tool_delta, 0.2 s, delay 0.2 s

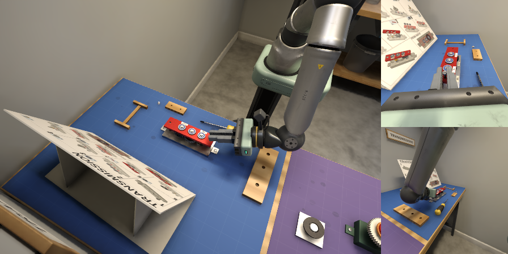R 97 559 403, -93 30 22, 23 0 97, 10. Camera 1496, 4 79 61, 100 -5 0

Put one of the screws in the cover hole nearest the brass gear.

R492500502500500500491
